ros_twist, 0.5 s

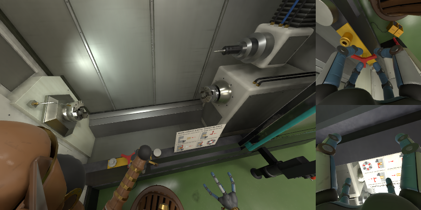R 379 -412 285, 87 35 -34, 9 58 81, 195, tips 0 -110 179, 110 0 179, 0 109 179, -109 0 179. L 311 220 453, 2 27 -96, -75 -63 -20, 52, tips 0 36 179, 36 0 179, 0 -36 179, -36 0 179. Base. Head 14 46. Camera 112 19 1334, 67 17 -72, 24 -97 0

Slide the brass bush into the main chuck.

right_twist: {linear: {x: 0.000, y: 0.000, z: 0.000}, angular: {x: 0.00, y: 0.00, z: 0.00}}
right_gripper: {position: 0.195}
right_thumb: {thumb_x: 0.000, thumb_y: 0.000, thumb_z: 0.000}
right_index: {index_x: 0.000, index_y: 0.000, index_z: 0.000}
right_middle: {middle_x: 0.000, middle_y: 0.000, middle_z: 0.000}
right_ring: {ring_x: 0.000, ring_y: 0.000, ring_z: 0.000}
left_twist: {linear: {x: -0.001, y: -0.001, z: 0.000}, angular: {x: 0.00, y: 0.00, z: 0.00}}
left_gripper: {position: 0.052}
left_thumb: {thumb_x: 0.000, thumb_y: 0.000, thumb_z: 0.000}
left_index: {index_x: 0.000, index_y: 0.000, index_z: 0.000}
left_middle: {middle_x: 0.000, middle_y: 0.000, middle_z: 0.000}
left_ring: {ring_x: 0.000, ring_y: 0.000, ring_z: 0.000}
cmd_vel: {linear: {x: 0.155, y: -0.022}, angular: {z: -0.043}}
head: {pan: 0.00, tilt: 0.00}
